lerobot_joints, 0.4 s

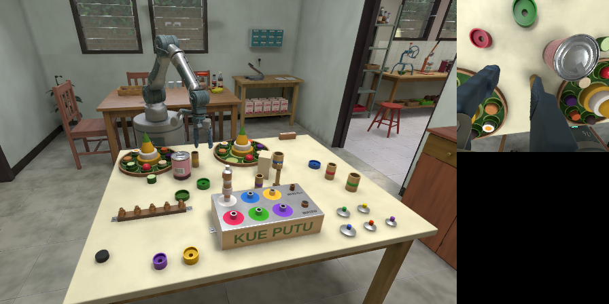R joints -39 36 95 -4 52 -132, 481 353 159, 0 -7 -100, -10 -99 7, 59. Torso joints 269. Base. Camera 1616 537 694, -89 -2 -45, -3 100 1
{"j1.pos": -39.4, "j2.pos": 36.2, "j3.pos": 94.7, "j4.pos": -4.1, "j5.pos": 51.7, "j6.pos": -132.2, "grip.pos": 65, "t1.pos": 269.2, "forward.pos": 0.0, "left.pos": 0.0, "turn_left.pos": 0.0}

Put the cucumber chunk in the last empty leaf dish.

{"j1.pos": -29.8, "j2.pos": 33.2, "j3.pos": 97.7, "j4.pos": -4.6, "j5.pos": 51.7, "j6.pos": -138.8, "grip.pos": 65, "t1.pos": 269.2, "forward.pos": 0.0, "left.pos": 0.0, "turn_left.pos": 0.0}
